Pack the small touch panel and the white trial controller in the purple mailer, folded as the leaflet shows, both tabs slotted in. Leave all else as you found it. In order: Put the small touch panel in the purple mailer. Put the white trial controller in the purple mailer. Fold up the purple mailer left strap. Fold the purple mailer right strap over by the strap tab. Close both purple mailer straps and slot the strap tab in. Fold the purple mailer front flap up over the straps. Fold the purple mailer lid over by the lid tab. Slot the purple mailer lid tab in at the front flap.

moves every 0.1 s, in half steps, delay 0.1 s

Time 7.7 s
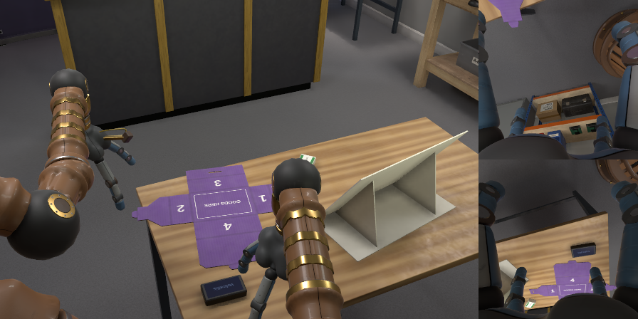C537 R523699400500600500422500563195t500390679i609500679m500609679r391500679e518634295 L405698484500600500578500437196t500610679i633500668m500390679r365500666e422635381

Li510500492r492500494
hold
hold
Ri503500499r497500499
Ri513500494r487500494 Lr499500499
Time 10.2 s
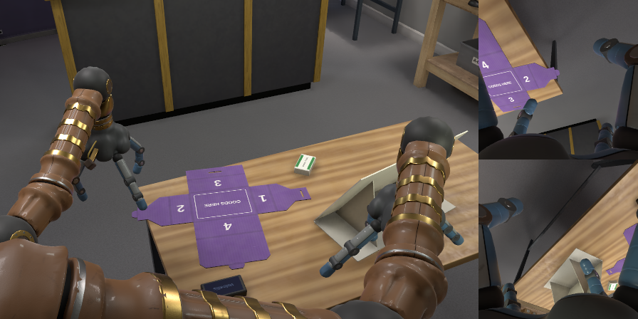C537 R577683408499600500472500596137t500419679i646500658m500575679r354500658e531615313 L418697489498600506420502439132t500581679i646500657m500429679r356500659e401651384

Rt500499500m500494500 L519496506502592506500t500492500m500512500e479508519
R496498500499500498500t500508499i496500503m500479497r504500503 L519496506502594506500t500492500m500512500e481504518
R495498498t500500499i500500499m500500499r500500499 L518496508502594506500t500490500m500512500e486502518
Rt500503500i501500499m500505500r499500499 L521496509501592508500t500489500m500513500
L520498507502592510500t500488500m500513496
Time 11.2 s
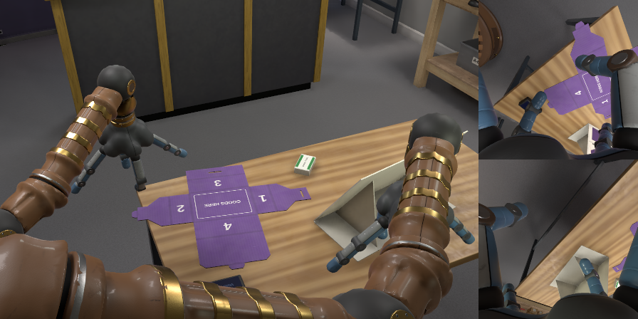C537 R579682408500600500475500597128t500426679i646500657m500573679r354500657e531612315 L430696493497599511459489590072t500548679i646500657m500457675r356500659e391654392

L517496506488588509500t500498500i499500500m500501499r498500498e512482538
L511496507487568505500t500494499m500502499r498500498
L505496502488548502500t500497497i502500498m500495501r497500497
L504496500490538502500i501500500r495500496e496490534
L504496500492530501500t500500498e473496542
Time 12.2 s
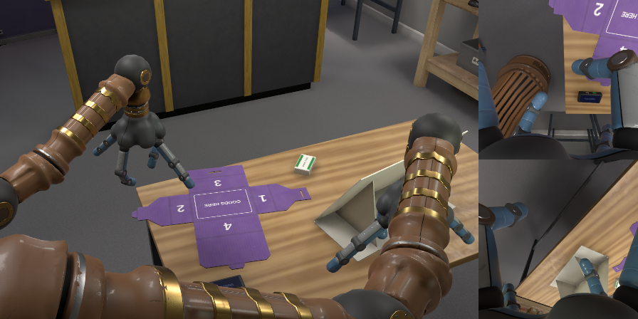C537 R579682409500600500475500597128t500426679i646500657m500573679r354500657e531613315 L436695494495600498545504589064t500542674i645500659m500458674r354500657e382651411

L501496502492520497500i502500498e457484555
R497498499 L501496502492522497500e455480557
L503496501492522497500e454474560
L503498501492522497500e455468562
L501496502492524495500e455460566
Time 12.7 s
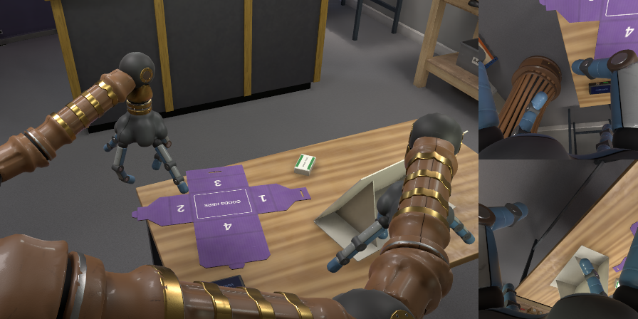C537 R580682409500600500475500597128t500426679i646500657m500573679r354500657e531612315 L437695494495600493563509577064t500542674i644500659m500458674r354500657e369647425

L501496502492524495500e454454571
L503496501492522495500e457446574
L503496501492522495500e461436577
L504492500492522495500e463426578
L506490498492520495500e469420576
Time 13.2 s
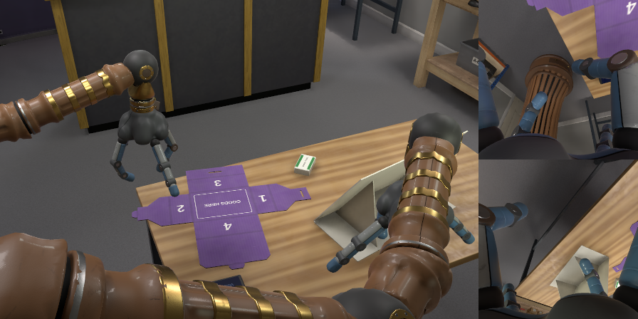C537 R580682409500600500475500597128t500426679i646500657m500573679r354500657e531612315 L438695494494599487580512559064t500542674i644500660m500458674r354500657e356635442

L513476478501488497500e479460536
L524456457515450499500
L533448440520430497500
L533448440520424497500
L522462457514444497500
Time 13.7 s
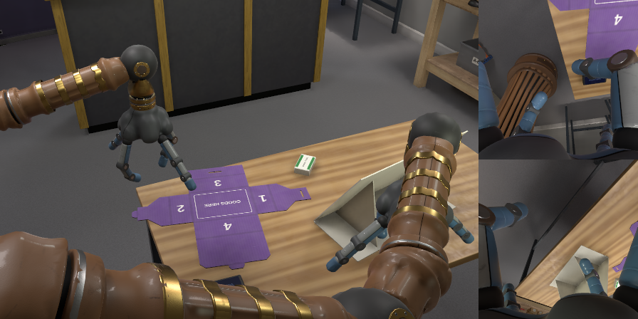C537 R579682409500600500475500597128t500426679i646500657m500573679r354500657e531612315 L444686485499600496556504582064t500542674i644500660m500458674r354500657e349631447

L510482481506474500500
hold
hold
hold
hold
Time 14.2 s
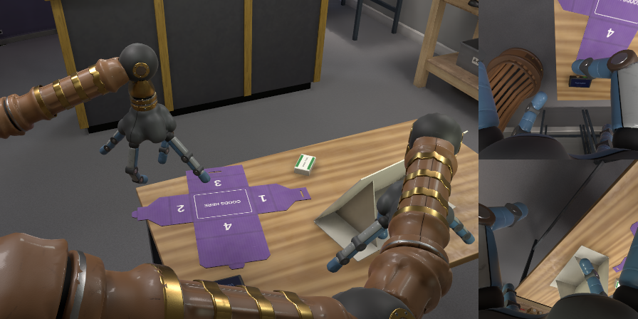C537 R580683409500600500475500597128t500426679i646500657m500573679r354500657e531612315 L446683482500600500540500592064t500542674i644500660m500458674r354500657e351634444

R496496495
R495494493 L498496494
L496496495
L497498497
hold
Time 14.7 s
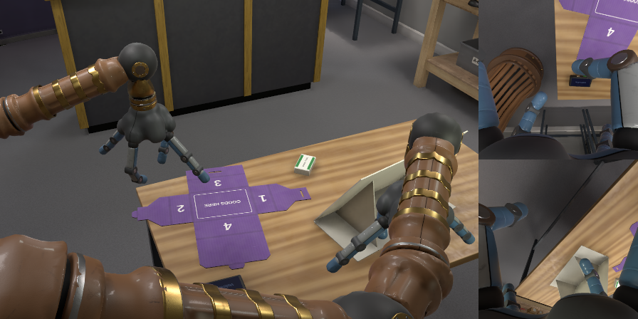C537 R579682408500600500475500597128t500426679i646500657m500573679r354500657e531613314 L446682481500600500540500592064t500542674i644500660m500458674r354500657e350634444

hold
hold
B500501499
B500504498
B501507496
B501510494
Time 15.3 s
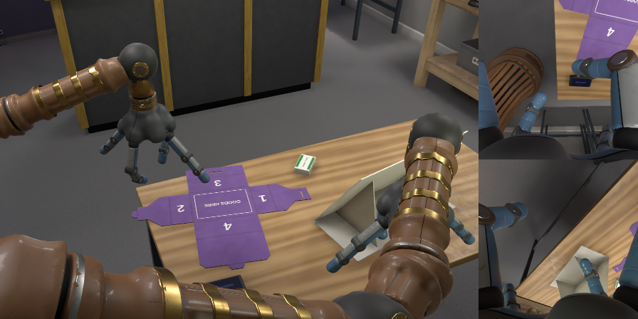C537 R579682408500600500475500597128t500426679i646500657m500573679r354500657e531613314 L446682481500600500540500591064t500542674i644500660m500458674r354500657e350634444

B502514493
B502518491
B502521488
B502524487
B503527485
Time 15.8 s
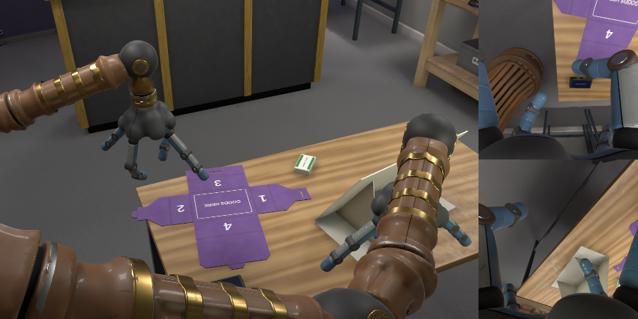C537 R576682408500600500478500598128t500426679i646500657m500574679r354500657e525613316 L446682485500600500543500590064t500542674i644500660m500458674r354500657e349634451

B504530483
B504533481
B504536480
B505539479
B505542477
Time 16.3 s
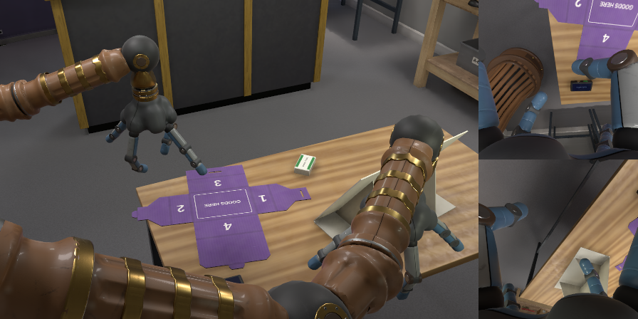C537 R571682407500600500484500599128t500426679i646500657m500574679r354500657e513613318 L445682492500600500549500587064t500542674i644500660m500458674r354500657e346634465

B505545475
B506547474
B506549473
B506552471
B507555470
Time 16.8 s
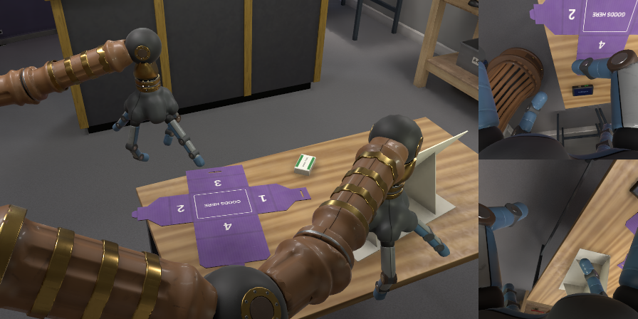C537 R562682406500600500494500600128t500426679i646500657m500574679r354500657e497613324 L445682504500600500557500582064t500542674i644500660m500458674r354500657e344634486

B508557469
B507559467
R496498501 B507561466
B508562465
B509564465
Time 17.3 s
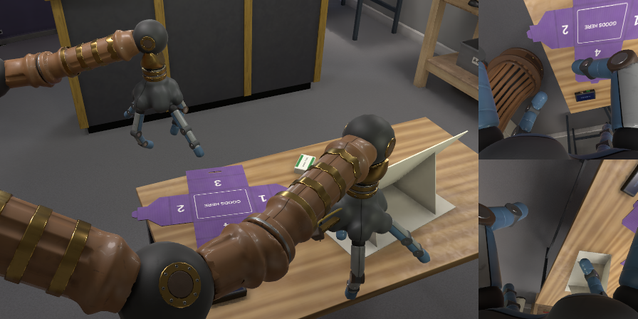C537 R551682407500600500506500600128t500426679i646500657m500574679r354500657e476613333 L447682518500600500567500574064t500542674i644500660m500458674r354500657e345634513

B509565464
B509567463
B509568462
B509569461
B509570461
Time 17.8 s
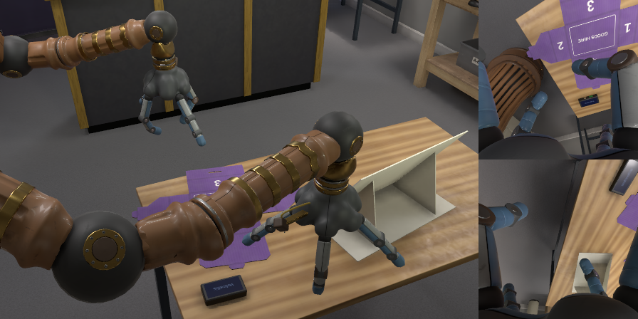C537 R539682410500600500520500598128t500426679i646500657m500574679r354500657e454613347 L451682534500600500577500564064t500542674i644500660m500458674r354500657e349634543

B509571461
B510571460
B510572460
B510572460
B510572460
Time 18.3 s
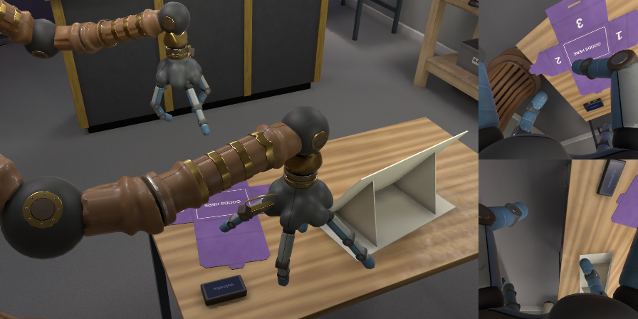C537 R526682414500600500535500594128t500426679i646500657m500574679r354500657e433613364 L458682550500600500585500552064t500542674i644500660m500458674r354500657e359634574

B510572460
B509572460
B509572460
B510571461
B510570461
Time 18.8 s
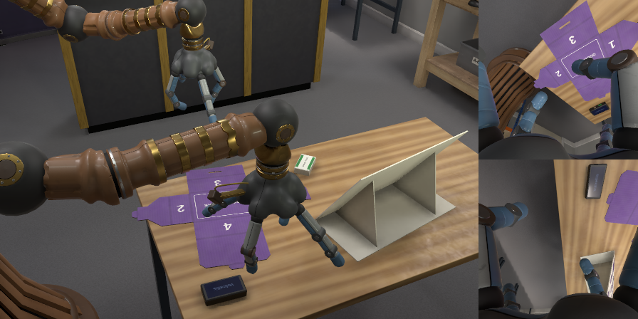C537 R514682420500600500548500587128t500426679i646500657m500574679r354500657e414613386 L468682565500600500592500538064t500542674i644500660m500458674r354500657e373634604

B509570461
B509569462
B509567463
B509566463
B508565464
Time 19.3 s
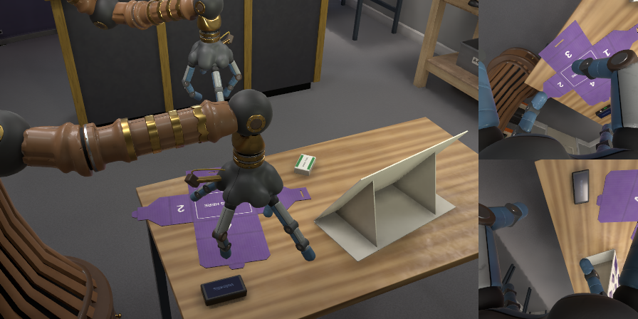C537 R503682429500600500561500579128t500426679i646500657m500574679r354500657e400613408 L479682578500600500597500525064t500542674i644500660m500458674r354500657e391634631

B508563465
B508561466
B508560467
B507558468
B507556469
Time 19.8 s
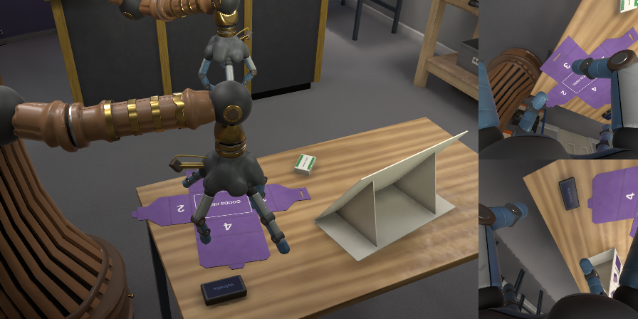C537 R495682437500600500571500571128t500426679i646500657m500574679r354500657e390613431 L491682589500600500599500512064t500542674i644500660m500458674r354500657e410634652

B507553470
B506551472
B506548473
B506546474
B505543476
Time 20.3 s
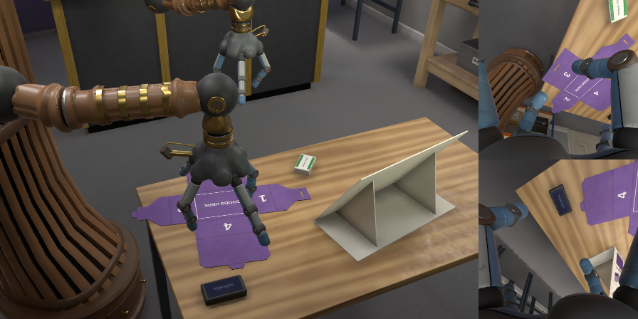C537 R489682445500600500578500562128t500426679i646500657m500574679r354500657e384613450 L501682596500600500600500500064t500542674i644500660m500458674r354500657e429634668

B505541478
B505538479
B504535481
B503531483
B503528484
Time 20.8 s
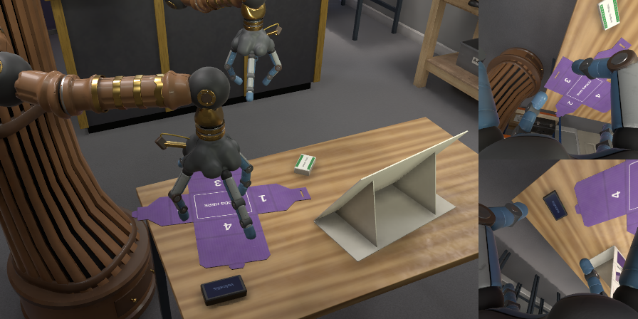C537 R485682451500600500583500556128t500426679i646500657m500574679r354500657e380613465 L510682601500600500600500492064t500542674i644500660m500458674r354500657e444634679

B503525485
B502522488
B502519490
B502516491
B501513493
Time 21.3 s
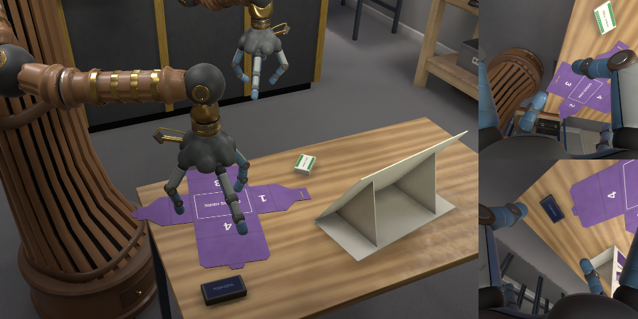C537 R483682455500600500586500551128t500426679i646500657m500574679r354500657e379613474 L515682603500600500599500487064t500542674i644500660m500458674r354500657e453634684

B501509495
B501505497
B501503498
B504506496
B512514489
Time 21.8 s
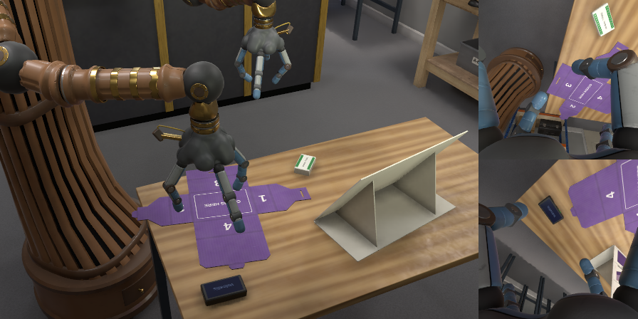C537 R482682456500600500587500550128t500426679i646500657m500574679r354500657e379613478 L517682604500600500599500485064t500542674i644500660m500458674r354500657e456634686

B521525482
B528534476
B533540472
B537543469
B538544468
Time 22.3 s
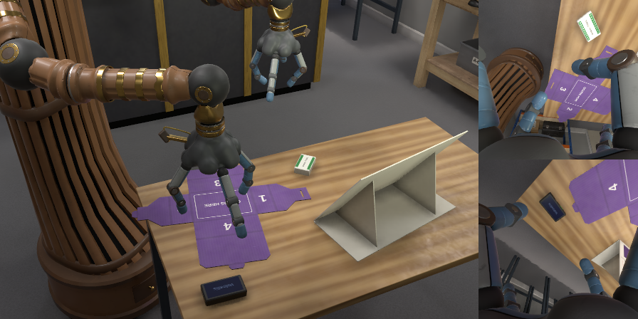C537 R486682454500600500590500543128t500426679i646500657m500574679r354500657e386612483 L532682599500600500598500478064t500542674i644500660m500458674r354500657e477634685

B535541469
B530536472
B524529478
B517520485
B509510493
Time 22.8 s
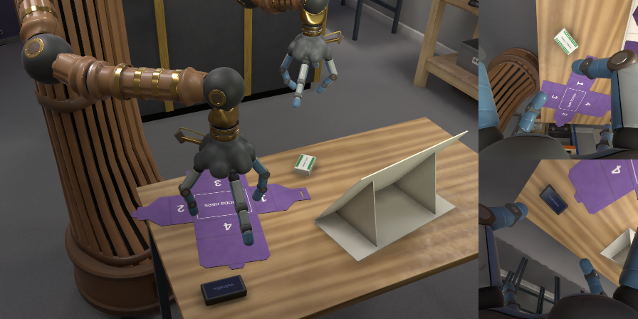C537 R492682450500600500594501533128t500426679i646500657m500574679r354500657e394613490 L554683589500600500595500468064t500542674i644500660m500458674r354500657e508634681

hold
hold
hold
hold
hold
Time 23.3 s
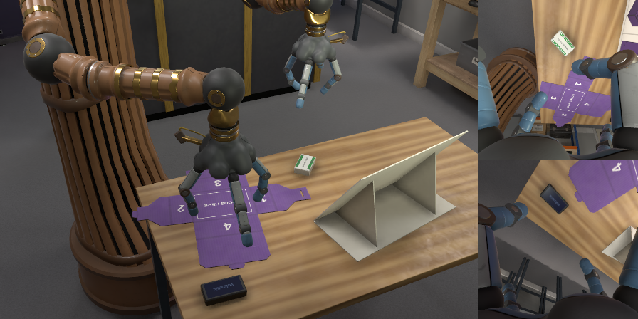C537 R492682449500600500595500532128t500426679i646500657m500574679r354500657e395613490 L555682588500600500594500466064t500542674i644500660m500458674r354500657e512635680

hold
hold
hold
hold
hold
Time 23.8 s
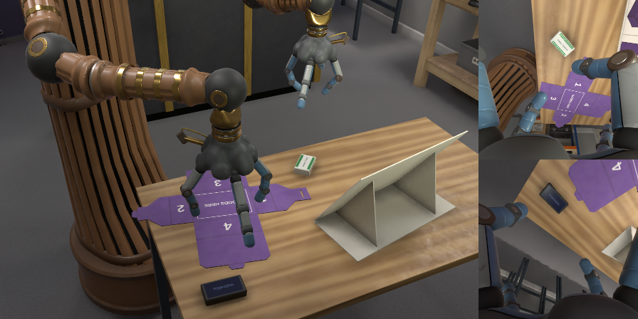C537 R493682449500600500595500532128t500426679i646500657m500574679r354500657e396613490 L556682588500600500594500467064t500542674i644500660m500458674r354500657e512634680

R499504503e513502501 L499506503e504502494
R501516502e513512501 L501516502e504514494
R501526502e511524502 L501528502e504524494
R499534503e511532502 L499536503e504532494
R497544503e510538503 L499544503e502538495
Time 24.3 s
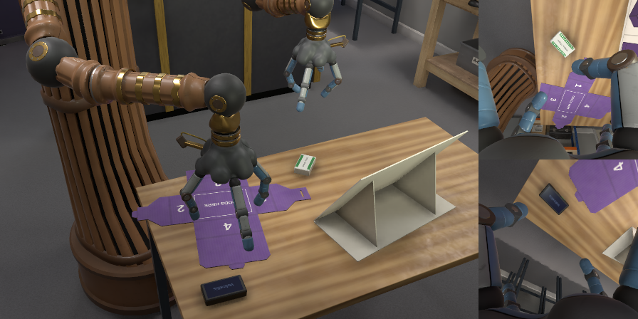C537 R493686449500600500595500532128t500426679i646500657m500574679r354500657e396616490 L556686587500600500594500467064t500542674i644500660m500458674r354500657e512638680

R497550503e510540503 L496548501e500542494
R497546503e511540502 L496546501e502540493
R499540503e511538502 L499542503e504538494
R499538503e511538502 L501540502e504538494
R499538503e511536502 L499540503e504538494
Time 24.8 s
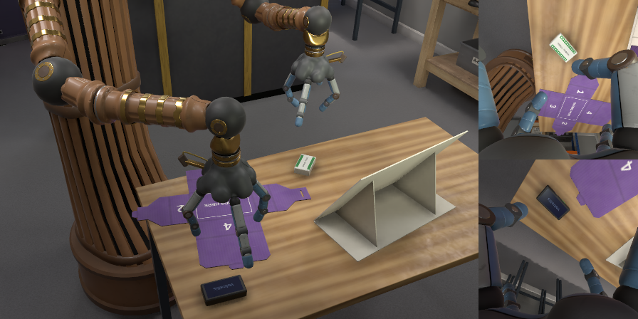C537 R493699450500600500595500532128t500426679i646500657m500574679r354500657e396628491 L556699587500600500594500467064t500542674i644500660m500458674r354500657e511650680

R499536503e511536500 L499538503e504536494
R498536501e511536500 L499538503e504536494
R498540501e511538502 L499540503e504538494
R499538503e511538502 L498538501e504538494
R499538503e511538500 L498538501e504538494
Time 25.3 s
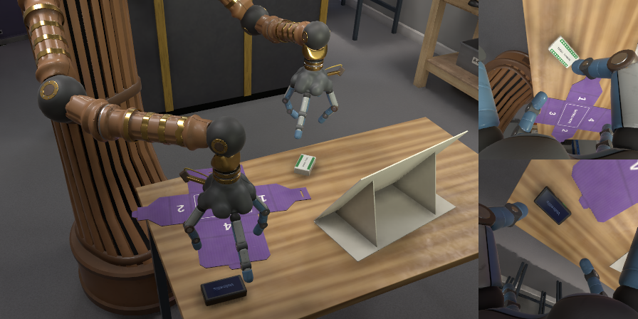C537 R493710449500600500595500532128t500426679i646500657m500574679r354500657e396639491 L556710588500600500594500467064t500542674i644500660m500458674r354500657e511661680

R499538503e509538501 L499540503e504538494
R497542503e510538503 L499544503e502540495
R499540503e510538503 L499540503e502538495
R498538501e511536500 L499536503e504538494
R499538503e511538500 L499538503e504538494
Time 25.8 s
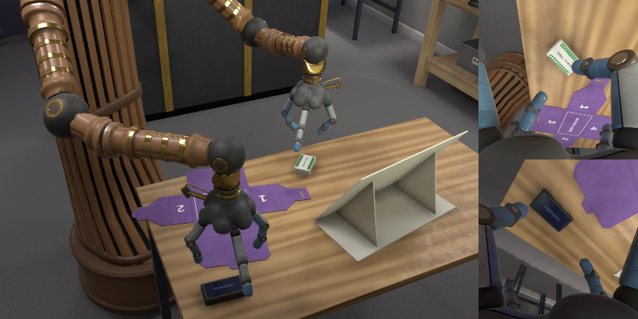C537 R493721449500600500595500532128t500426679i646500657m500574679r354500657e396651491 L556722588500600500594500467064t500542674i644500660m500458674r354500657e511672680

R499538503e509538501 L498540501e502538495
R499538503e509538501 L498540501e502538495
R498536501e509536501 L499536503e504538494
R497528503e508534499 L499528503e507536495
R499516503e508524499 L499518503e507524495
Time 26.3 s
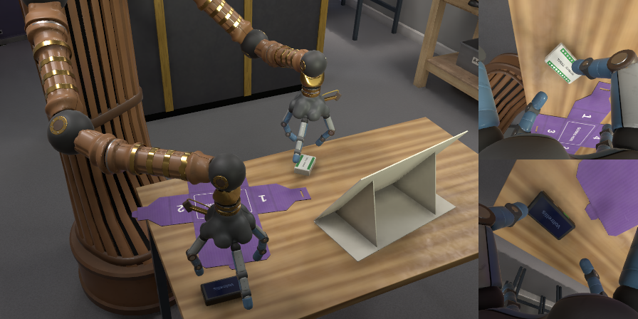C537 R493732449500600500595500532128t500426679i646500657m500574679r354500657e396662491 L556732588500600500594500467064t500542674i644500660m500458674r354500657e512684680

R499506503
hold
R497500503
L496502501
L498502501
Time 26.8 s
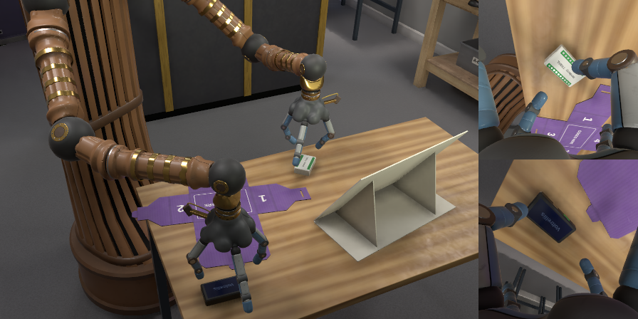C537 R493735450500600500595500532128t500426679i646500657m500574679r354500657e396665490 L556735588500600500594500467064t500542674i644500660m500458674r354500657e512687680

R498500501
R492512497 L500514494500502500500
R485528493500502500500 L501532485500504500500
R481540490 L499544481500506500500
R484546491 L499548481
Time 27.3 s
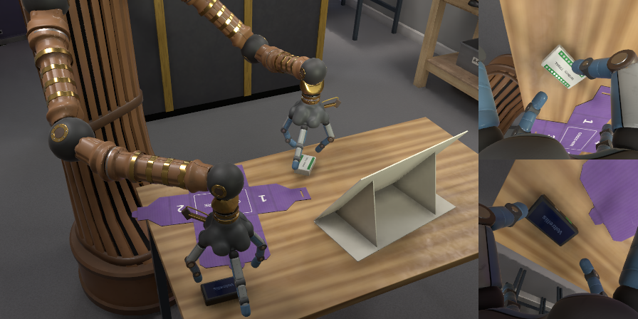C537 R491738449500600500595500532128t500426679i646500657m500574679r354500657e395667491 L556739586500600500594500465064t500542674i644500660m500458674r354500657e512687678

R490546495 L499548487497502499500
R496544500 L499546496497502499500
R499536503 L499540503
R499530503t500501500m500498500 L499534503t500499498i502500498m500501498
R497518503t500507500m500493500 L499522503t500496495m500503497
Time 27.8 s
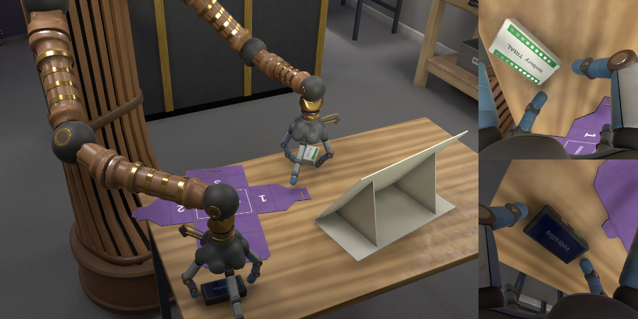C537 R489750447500600500595500532128t500426679i646500657m500574679r354500657e396670493 L556751583500600500593500463064t500542674i644500660m500458674r354500657e510690676

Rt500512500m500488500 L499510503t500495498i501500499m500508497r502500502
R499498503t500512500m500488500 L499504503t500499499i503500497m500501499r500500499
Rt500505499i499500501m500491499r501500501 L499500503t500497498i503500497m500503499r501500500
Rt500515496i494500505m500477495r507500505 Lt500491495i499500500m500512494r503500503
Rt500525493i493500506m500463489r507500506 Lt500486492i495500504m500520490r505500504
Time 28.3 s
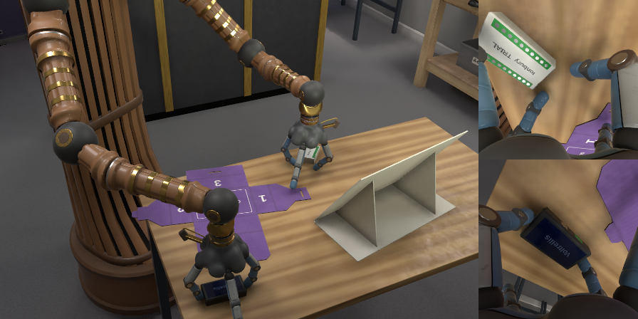C537 R489753447500600500595500531107t500437679i646500658m500564679r354500658e396671494 L556755583500600500593500463056t500538671i643500660m500463671r357500660e508691676

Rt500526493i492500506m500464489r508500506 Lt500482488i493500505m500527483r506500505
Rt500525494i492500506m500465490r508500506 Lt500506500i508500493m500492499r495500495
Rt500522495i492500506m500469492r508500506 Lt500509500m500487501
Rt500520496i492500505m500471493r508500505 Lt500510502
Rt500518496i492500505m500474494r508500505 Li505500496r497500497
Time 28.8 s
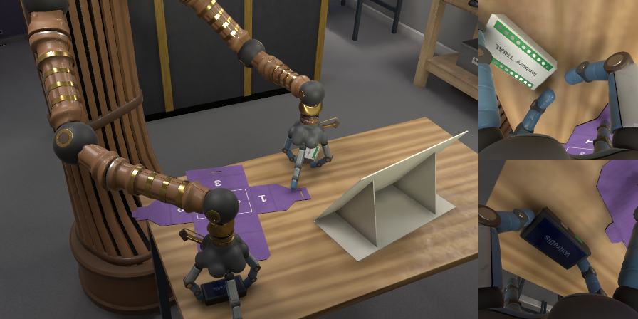C537 R489753447500600500595500531103t500438678i635500666m500561678r366500666e396671494 L556755583500600500593500463037t500531664i639500663m500474662r359500662e509690676

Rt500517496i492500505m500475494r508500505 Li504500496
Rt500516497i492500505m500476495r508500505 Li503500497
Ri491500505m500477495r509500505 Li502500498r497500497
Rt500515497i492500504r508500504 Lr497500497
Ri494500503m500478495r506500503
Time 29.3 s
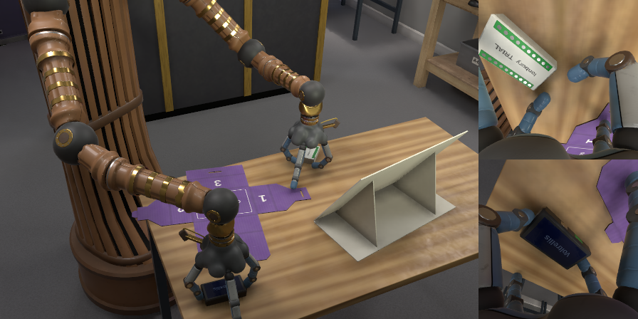C537 R489753447500600500595500531104t500438679i623500674m500562678r377500674e396671494 L556755583500600500593500463045t500532663i646500658m500468663r362500664e508691676

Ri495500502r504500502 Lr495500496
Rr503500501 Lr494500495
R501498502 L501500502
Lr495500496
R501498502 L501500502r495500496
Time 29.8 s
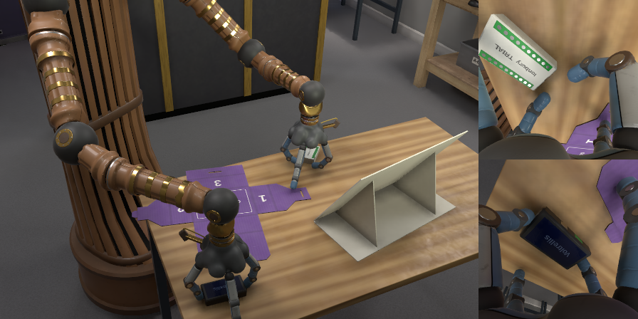C537 R489753447500600500595500531104t500438679i615500677m500562678r385500677e396671494 L556755583500600500593500463045t500532663i646500657m500468663r360500663e509690676

hold
Lr497500497
R499496503 L499496503t500502501m500497501r497500497
R499476503 L499478503t500505506m500492509
R499450503e498482488 L500458504t500511513m500491512r496500496
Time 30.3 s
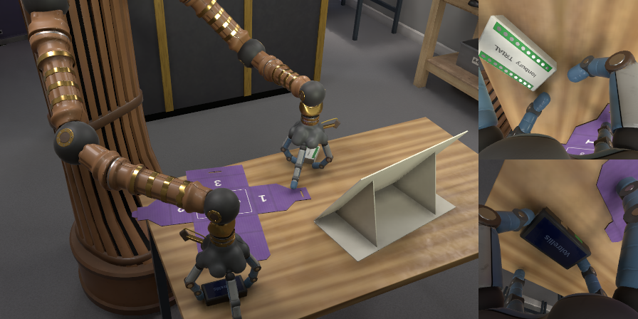C537 R490753447500600500595500531104t500438679i615500677m500562678r385500677e397671494 L556755583500600500593500463047t500533663i646500657m500466663r357500660e509690676

R497428514499508498500e489482483 L505452526500498500500m500492510
R490418531500518500500 L513460551m500496505
R487438561500532500500 L519474568500498500500t500504503
R484470587502548499500 L521490573503496501500t500497498m500507493r495500496
R482494601503556501500 L516512554t500494493m500504495
